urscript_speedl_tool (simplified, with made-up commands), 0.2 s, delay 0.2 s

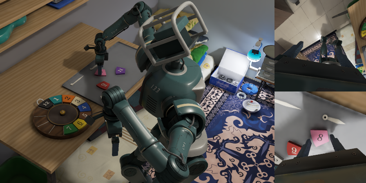R -134 1375 1775, 0 100 1, 5 -1 100, 64. L -28 1025 910, 0 100 0, -21 0 98, 110. Base. Camera 1412, 4 65 76, 100 -6 0

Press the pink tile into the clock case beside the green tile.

right: speedl(in_tool([0.002, 0.001, 0.008, 0.00, 0.00, 0.00]), a=5)
right: rq_move(107)
left: speedl(in_tool([0.000, 0.000, 0.000, 0.00, 0.00, 0.00]), a=5)
left: rq_move(0)
set_base([0.000, 0.000, 0.00])
